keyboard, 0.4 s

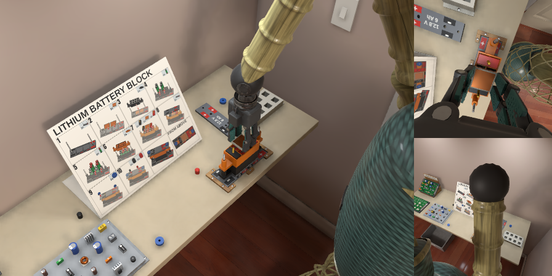R 102 989 883, 0 100 0, 71 0 -71, 45. Camera 1964, 0 75 67, 100 0 0

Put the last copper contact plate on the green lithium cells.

> f4 s1 x11
